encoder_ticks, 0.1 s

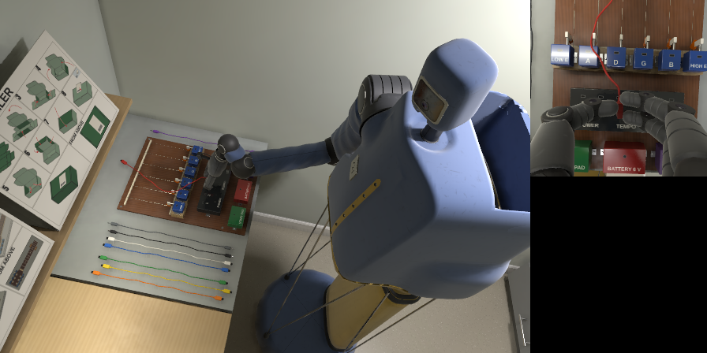R joints -5 23 -17 122 66 -103 58, 564 -337 98, 26 -4 -96, -17 -99 -1, 4, tips 0 -12 158, 15 11 160, -15 17 159. Torso joints 933. Base. Camera 493 590 1557, -9 -55 -83, -99 -2 12
1990,2313,1849,3432,2804,870,2713,4,0,-12,158,15,11,160,-15,17,159,933,0,0,2048

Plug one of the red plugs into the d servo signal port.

1988,2318,1868,3460,2806,878,2702,0,0,-10,157,15,8,158,-15,16,158,933,0,0,2048
